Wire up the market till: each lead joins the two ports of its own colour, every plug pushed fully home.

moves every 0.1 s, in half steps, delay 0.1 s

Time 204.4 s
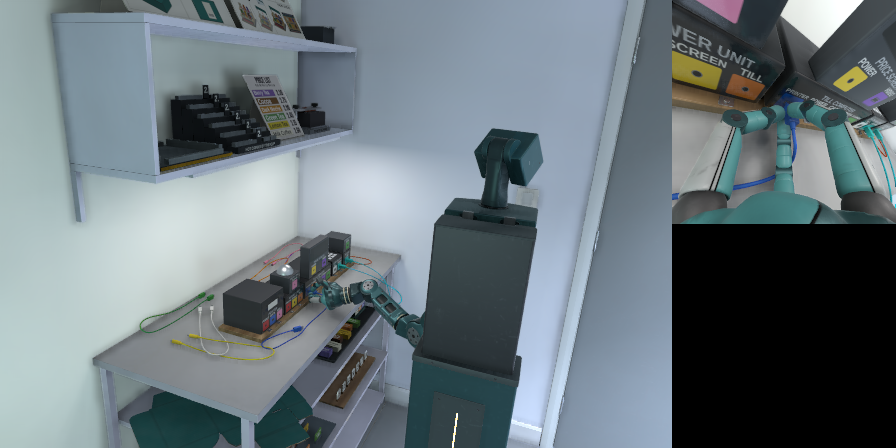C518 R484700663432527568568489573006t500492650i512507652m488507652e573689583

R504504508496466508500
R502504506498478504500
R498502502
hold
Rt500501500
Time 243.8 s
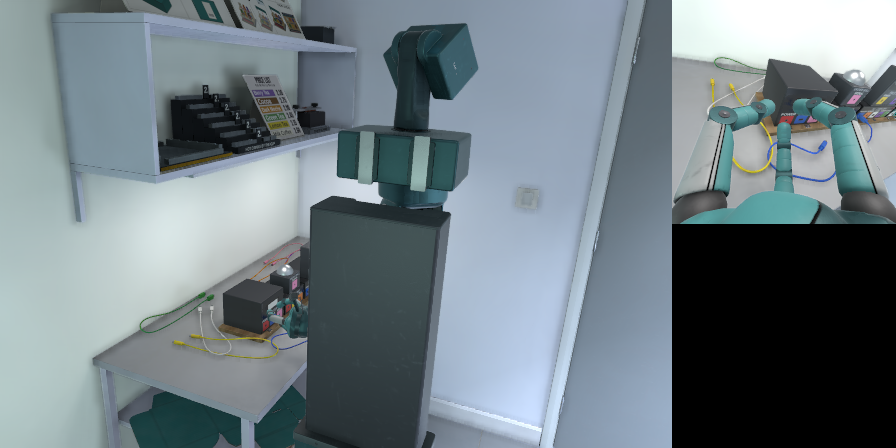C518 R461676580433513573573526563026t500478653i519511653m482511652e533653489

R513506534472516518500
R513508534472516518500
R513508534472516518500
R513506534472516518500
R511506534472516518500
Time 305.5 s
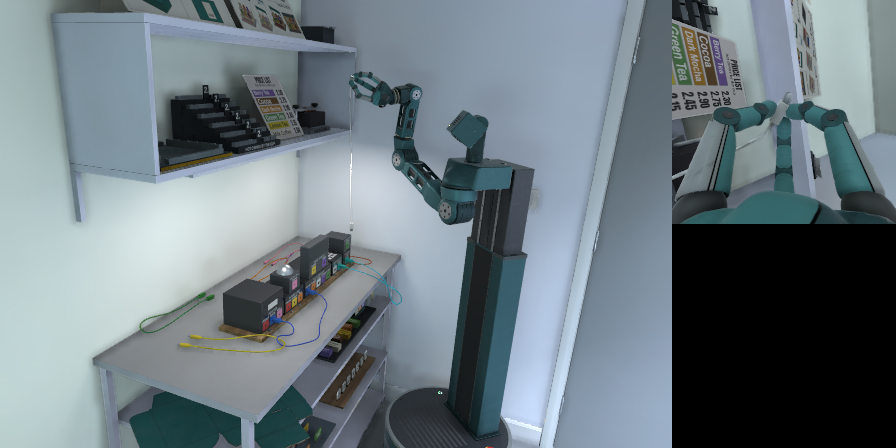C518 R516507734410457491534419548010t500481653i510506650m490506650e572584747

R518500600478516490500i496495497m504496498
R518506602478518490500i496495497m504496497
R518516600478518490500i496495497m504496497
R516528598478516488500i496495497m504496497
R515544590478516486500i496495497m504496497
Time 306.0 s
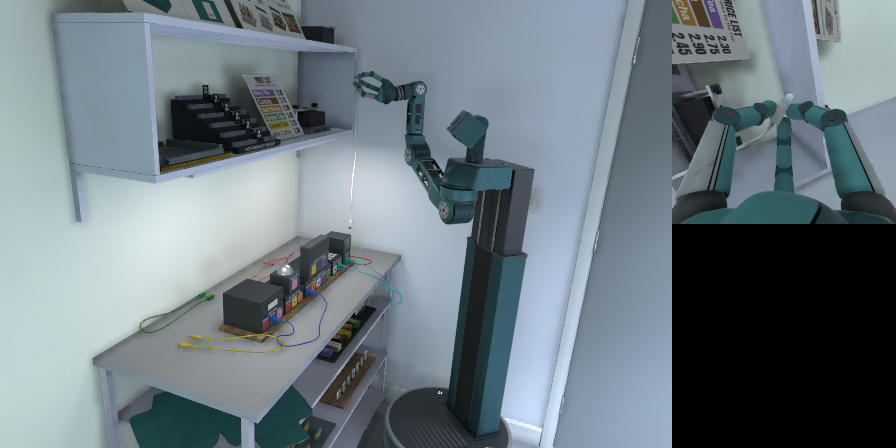C518 R521509762407467513534427559011t500481653i510506650m490506650e585580751

R515558580478516486500i496495497m504496497
R511576564478514484500i496495497m504496498
R507590546478514482500i496495497m504496498
R508598528478514482500i496495497m504496498
R508598514478510484500i496495497m504496497
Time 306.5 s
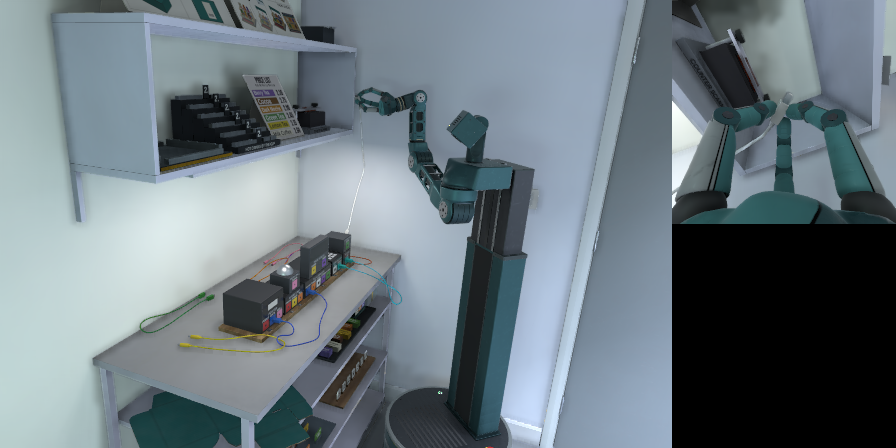C518 R525530781406486531533435569011t500481653i510506650m490506650e590588756

R506574504484506488500i496494497m504496497
R504542498490504494500i496494497m504496497
R504526494494504496500i496495497m504496497
R502524494496502496500i496495497m504496497
R502524498494502496500i496494497m504496497
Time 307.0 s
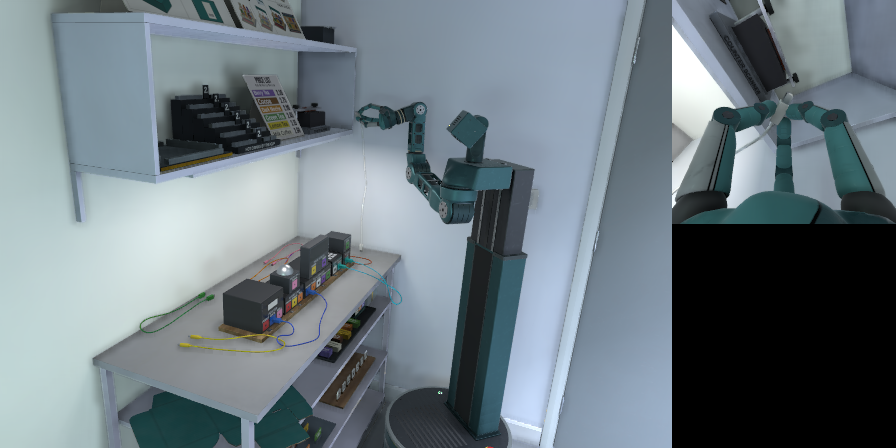C518 R526546782407498538532441574011t500481653i510506650m490506650e589601760

R502526498494502498500i496494497m504496498
R504526498496502498500i497495497m504496498
R504526498494502496500i497495497m504496498
R506524498494502498500i496494497m504496497
R506524496494502498500i496494497m504496497
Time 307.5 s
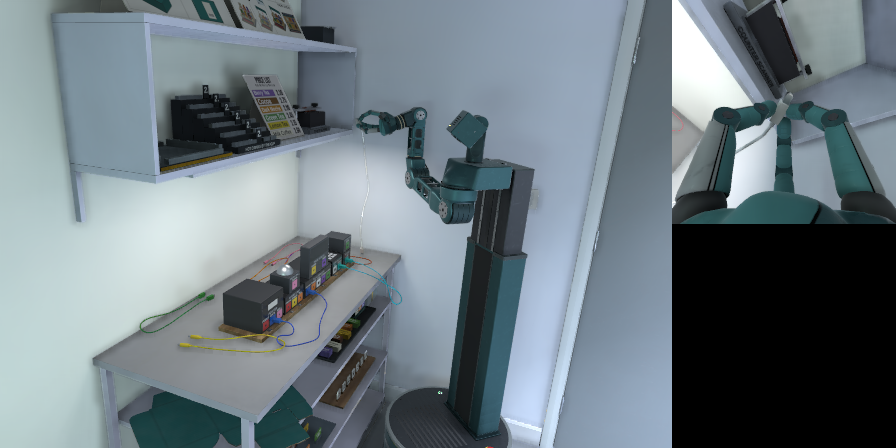C518 R527553782408502540532444576011t500481653i510506650m490506650e589606761

R506524496494502498500i496494497m504496497
R506524496494502500500i496494497m504496497
R506526496494502500500i497494498m504496498
R506526496494502498500i497494498m504496498
R506524496494502498500i497494497m504496497
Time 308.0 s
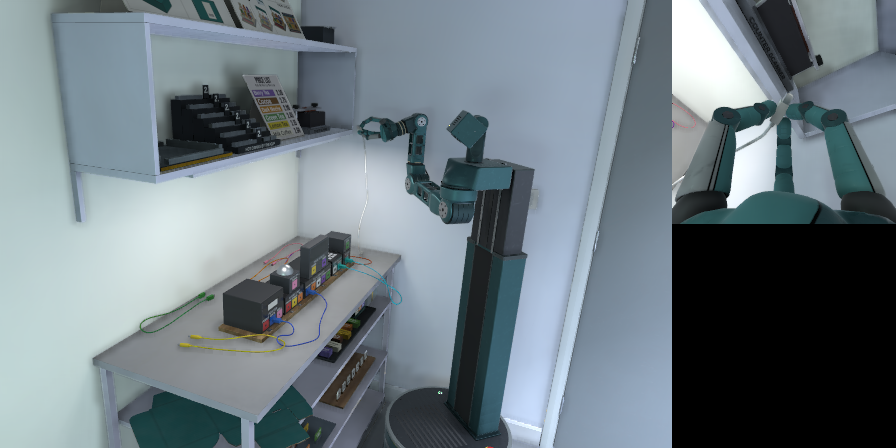C518 R529560781409505541533448579011t500481653i510506650m490506650e590613761

R508528496494502498500i496494497m504496497
R518552490488506498500i496494497m504496497
R530580484480510498500i497494497m504496497
R538594483476510496500i497494497m504496497
R542596483476510496500i497494497m504496497
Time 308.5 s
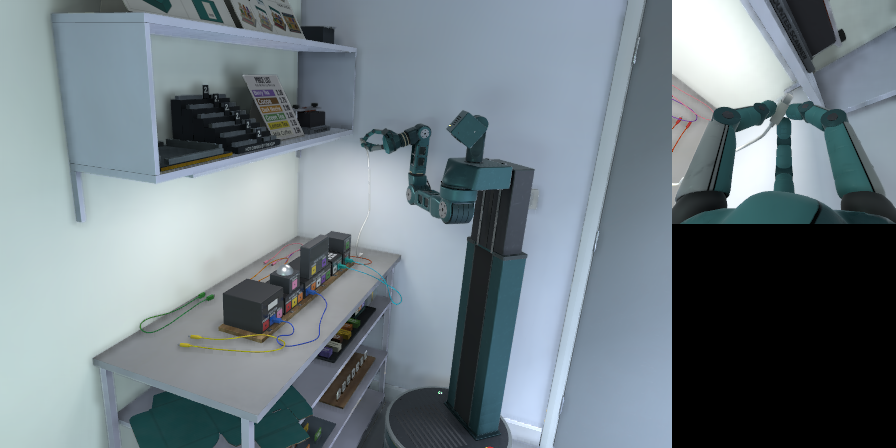C518 R534576778412513546537457583011t500481653i510506650m490506650e592624762

R540598483476512496500i497494498m504496498
R536598483476512496500i497494498m504496498
R528598484476510496500i497494498m504496498
R522600488476510494500i497494497m504496497
R516604494476510494500i497494497m504496497
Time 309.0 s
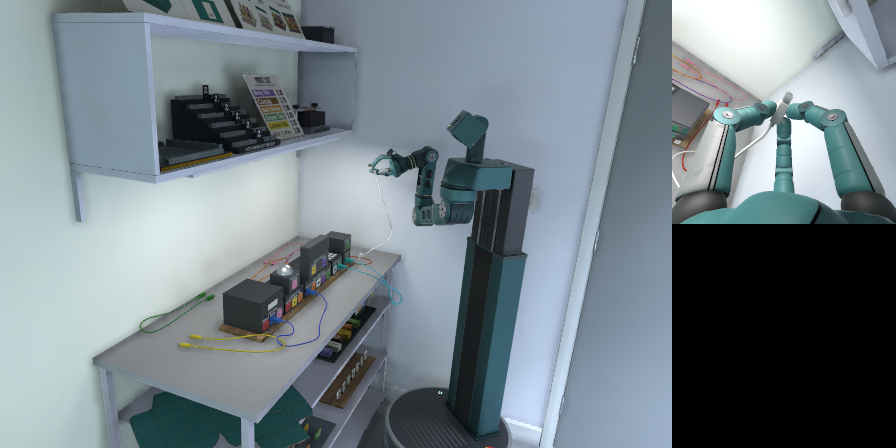C518 R544603774418527551545475586011t500481653i510506651m490506650e599647758

R510604502476512494500i497494497m504496497
R498604508476512494500i497494497m504496497
R486602512476512494500i497494497m504496497
R476598518476512492500i497494498m504496498
R466594525476512488500i497494498m504496498
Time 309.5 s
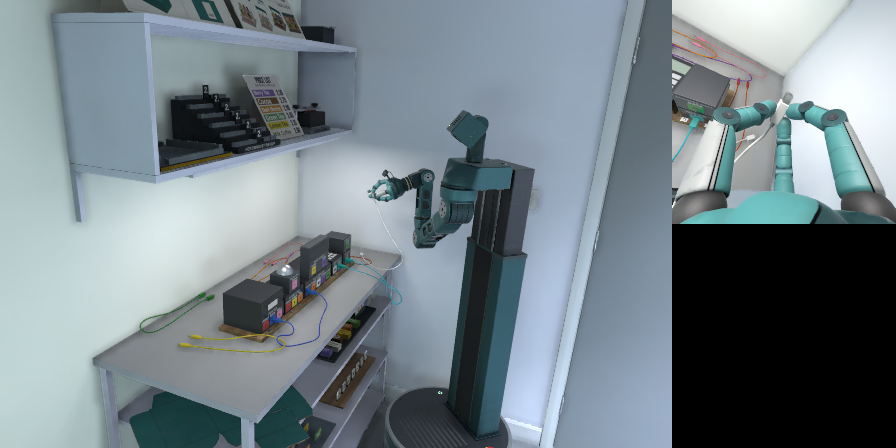C518 R544633776426543552554492584011t500481653i510506650m490506650e600669746

R457590533476512486500i497494498m504496498
R451586537478510482500i497494497m504496497
R447580541478508478500i497494497m504496497
R443578543478508476500i497494497m504496497
R441574543478508474500i497494497m504496497
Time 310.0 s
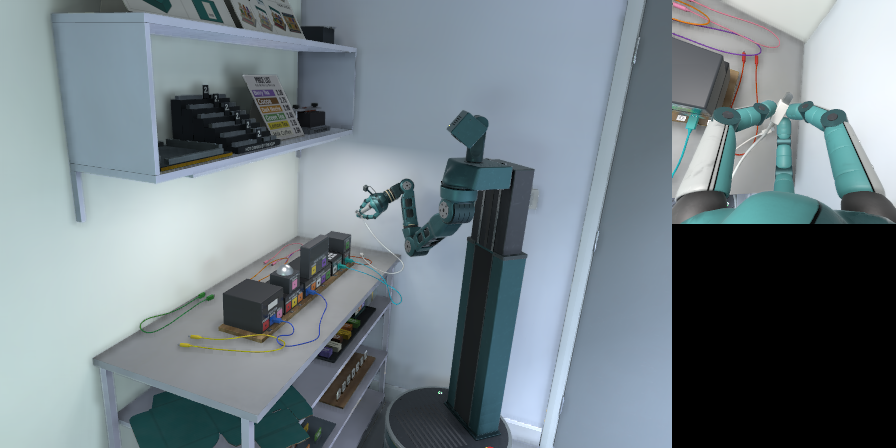C518 R532658785440565546561500579011t500481653i510506650m490506650e591675739

R443570543480508470500i497494497m504496497
R447570541480506470500i497494498m504497498
R451568537482506472500i497494498m504497498
R470544524488504482500i497494498m504497498
R488512508t500510496i494496496m506497497
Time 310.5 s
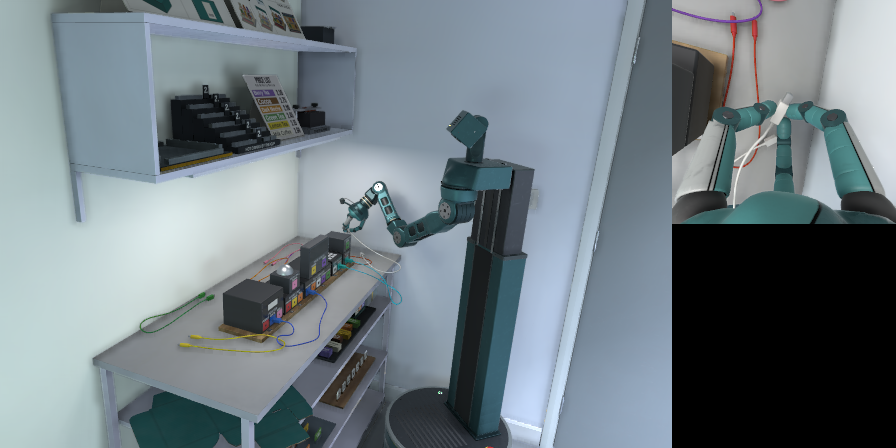C518 R518678796463586535565497576011t500481653i510506651m490506650e579666741

hold
hold
hold
hold
R484536512492502486500
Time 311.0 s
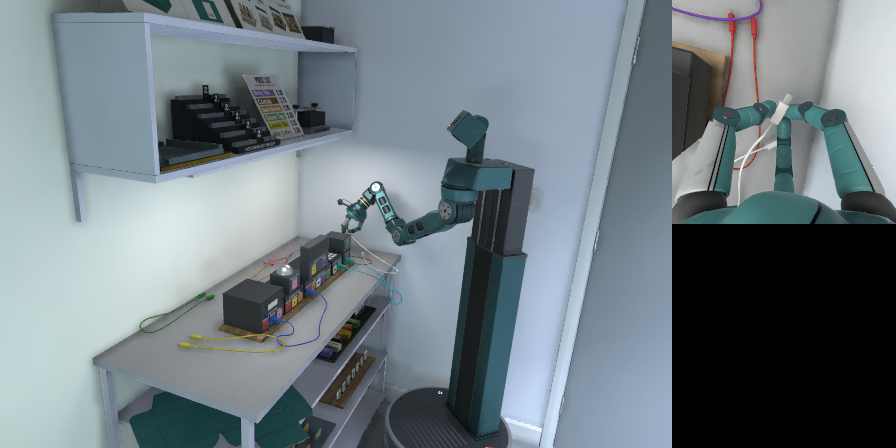C518 R518679796464587534565497576010t500481653i509505650m490506650e577664742

R472570524484504474500
R472576520484506474500
R482566512486506478500
R488560508488504480500
R494556504494502488500
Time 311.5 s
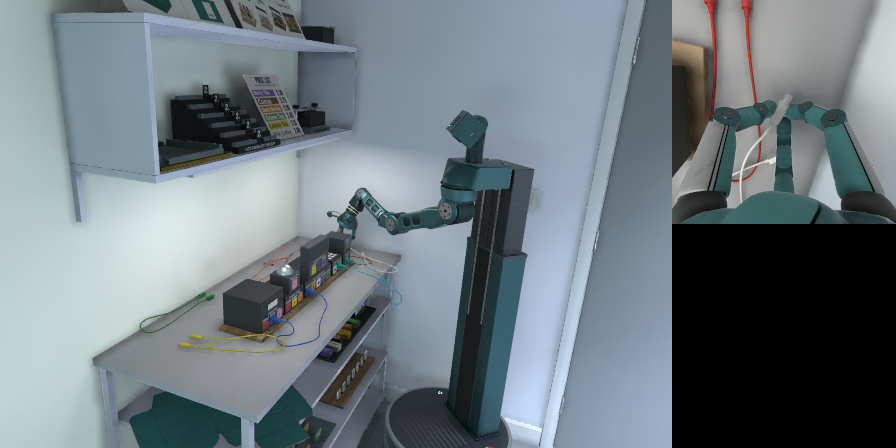C518 R513696800484596524567493574010t500481653i509505650m490506650e570653744

R498550500
R500538500
R500522500
R500510500500500500500t500507496i498499498m502499498
Rt500499499i506504501m494504501
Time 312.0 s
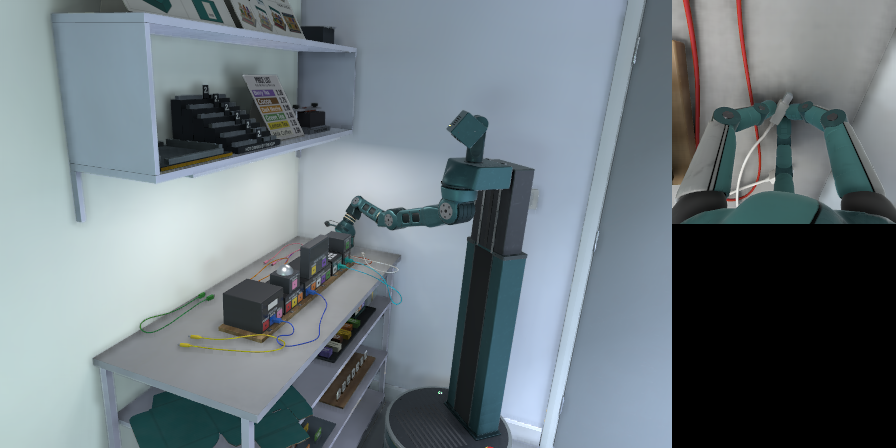C518 R512706800487597522567492573010t500481653i510506650m490506650e568648746

Rt500493499i512507502m488507502
Rt500492501i513507503m487507503
Rt500492501i510506502m490506502
Rt500493501i504502500m491505502
Ri501501500m492505502
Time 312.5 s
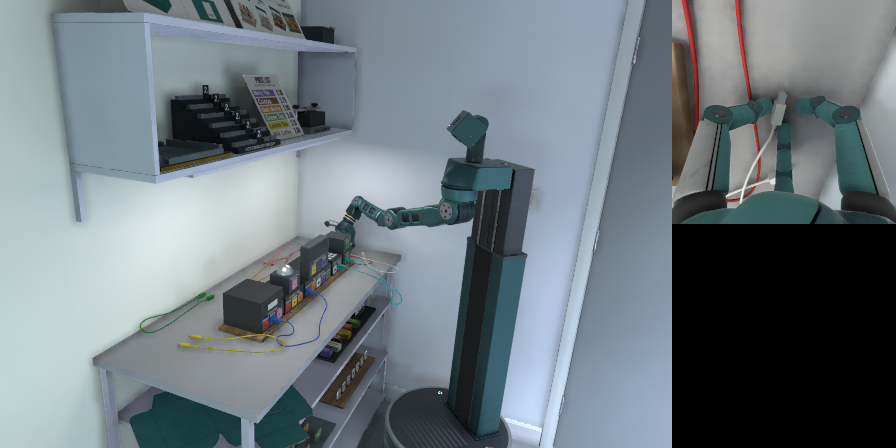C518 R512706800487597523567492573034t500474652i523513653m480511651e568647746

Rt500496501m492505502
Rm494503502
Rt500503499i495497498m502499500
Rt500507498i491495496m507496498
Rt500509497i489494496m509495497
R500498500m508496497
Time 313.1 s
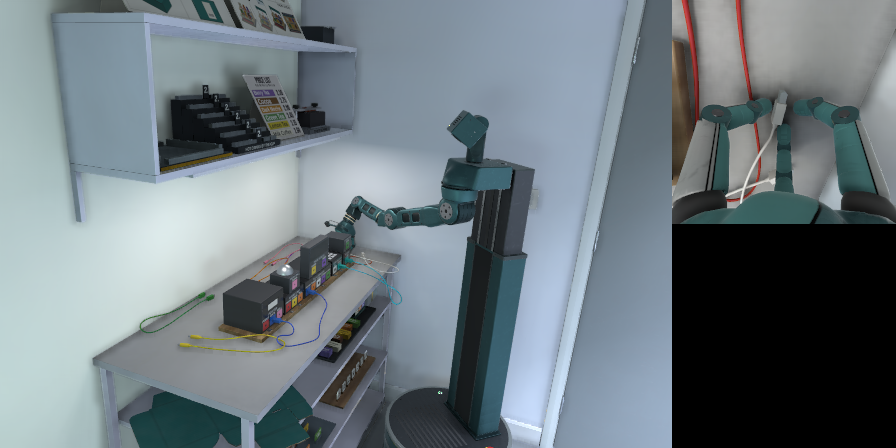C518 R512706800488597522567492573026t500476651i517510650m482510650e568648746

R500486500t500496502i507504503m493504503
R500464500t500494503
R500448498m491505504
R500462498m497502501
R500486500
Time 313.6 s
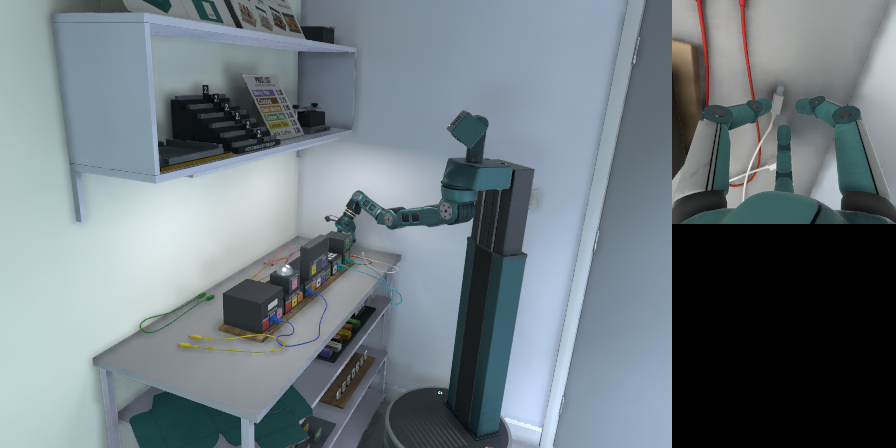C518 R512698800488597522567492573035t500474652i522513652m477513653e568647746

hold
hold
R502500496494508510500t500503500i499499500m502499500
R504500490488516520500t500505500i496498500m504498500
R506502488486520524500t500501500i499500500m501499500
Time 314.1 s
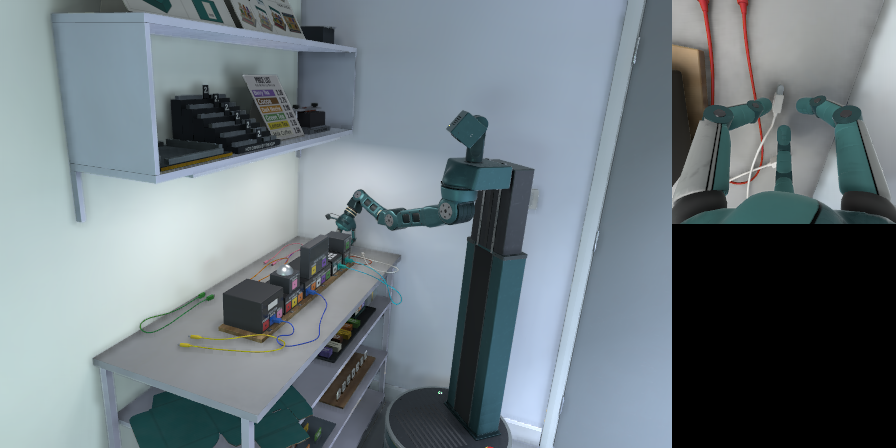C518 R512697800484597520571498571033t500475653i522513652m478513652e569648746

R506502488486522524500t500504498i494497498m506497498
R506502488486520524500t500501500i499499500m502499500
R506502488486520526500t500503499i498499499m503499499
R504502486486520526500t500505499i495497498m505497498
R506502486486520524500t500500501i500500501m500500501
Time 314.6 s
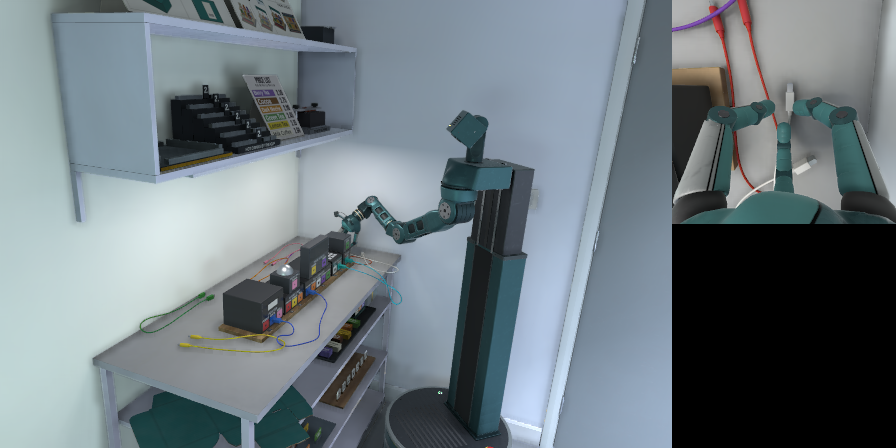C518 R513698796464593512581524554024t500479652i518510651m482510652e578663743

R506500486486520524500t500501500i499499500m502499500
R508500488486520524500t500497501i503502502m497502502
R508500488486518526500i502501501
R508502490486518526500
R510502492484518524500
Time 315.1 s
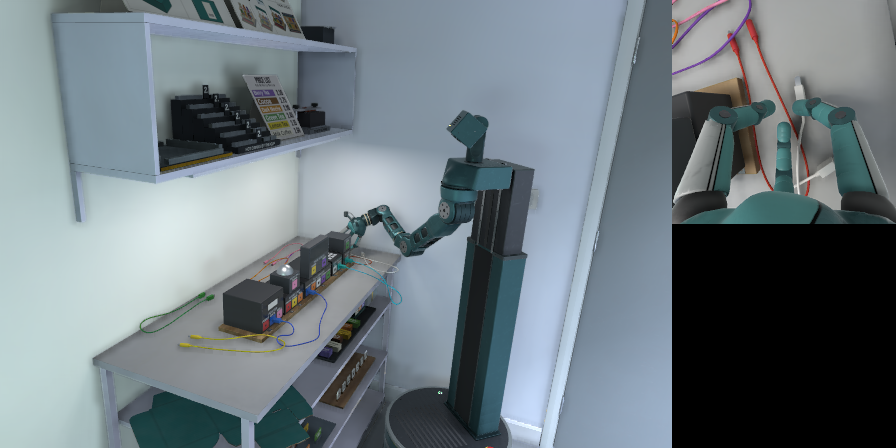C518 R515697792444582508580552532025t500479652i518510652m482510653e588677735

R510500492484518524500
R510502494484518526500
R510502496484516526500
R512500498484516526500
R512502498482516526500
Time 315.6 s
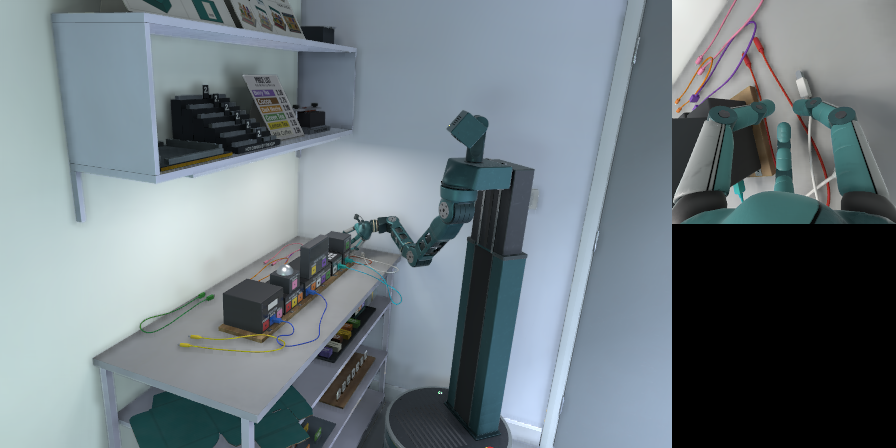C518 R517697791428569506570571511026t500479652i518511652m482511653e593683730

R512502496482516526500
R512500498484514524500
R508500498490508514500
hold
hold
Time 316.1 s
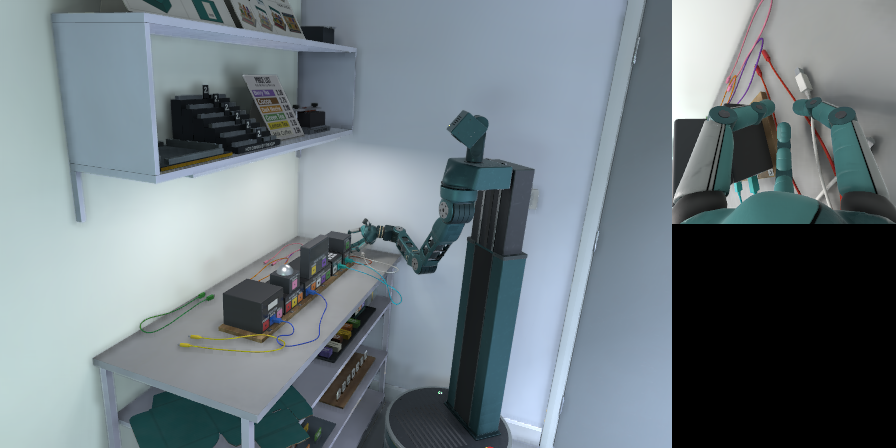C518 R520697790417556506556583494026t500479652i518511652m482511653e598689724

hold
R488506512502506500500
R478514524502512502500
R476516528502514502500
R476516528502514500500
R480520524
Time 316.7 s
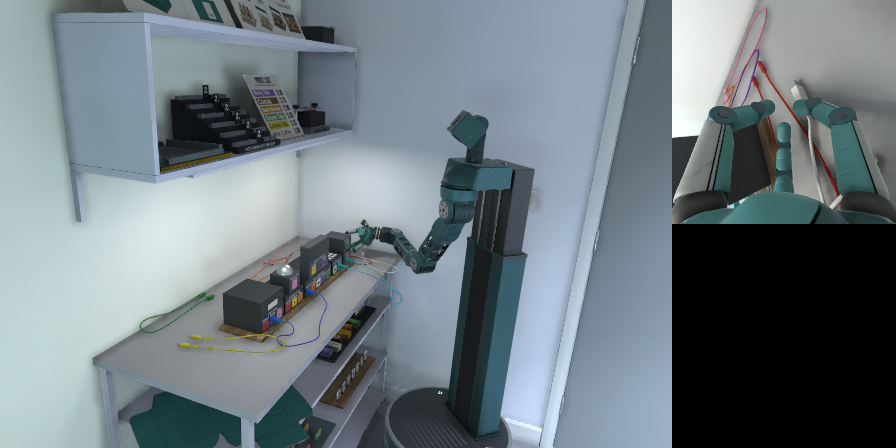C518 R516699795417555513554583491026t500479652i518511652m482511653e596688724

R484524518
R492518510
R498512504
R500506500
hold
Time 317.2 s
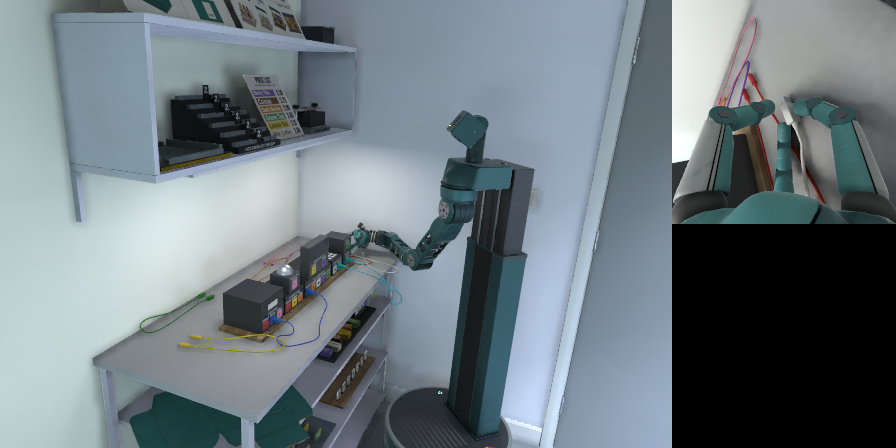C518 R512704799418555516554583489026t500479652i518511652m482511653e594686727

Rt500503500i498499500m503498500
R500504500t500505500i496498500m505497500
hold
Rt500505500i496498500m505497500
Rt500505500i496498500
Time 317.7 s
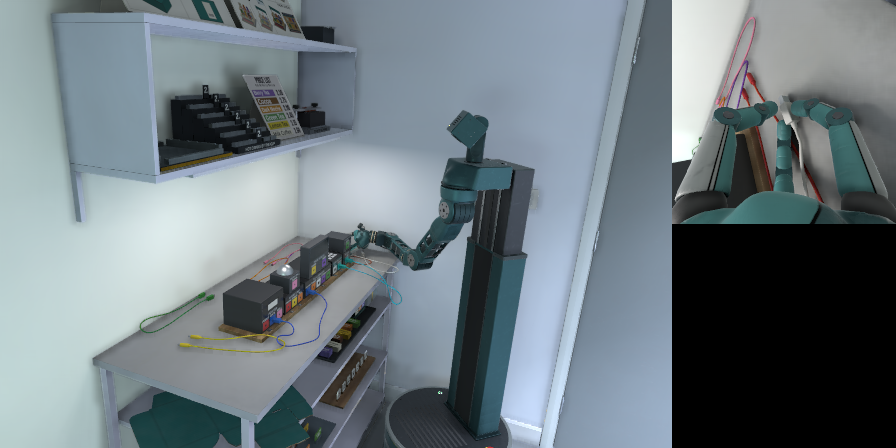C518 R512705799418555516554583489017t500483652i516509652m486508653e594686727

Rt500501500i499499499m502499499
Rt500504498i493496497m507496496
Rt500505498i491495496m509495496
Rt500505498m509495496
hold
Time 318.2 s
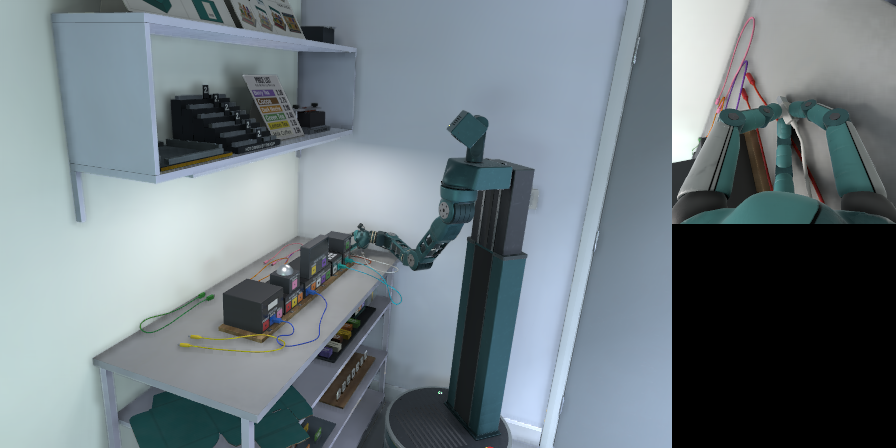C518 R512705799418555516554583489009t500490651i513508653m488507652e594686727

hold
R500500500
hold
R502502500
hold
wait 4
